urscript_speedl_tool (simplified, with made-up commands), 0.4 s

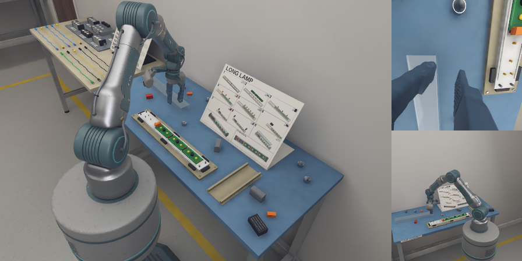R -117 782 1173, -10 99 -6, -92 -12 -37, 38. Base. Camera 853, 1 64 77, 100 -1 0

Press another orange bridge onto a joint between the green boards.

speedl(in_tool([-0.181, -0.177, 0.001, 0.00, -0.03, 0.44]), a=5)
rq_move(148)
set_base([0.000, 0.000, 0.000])
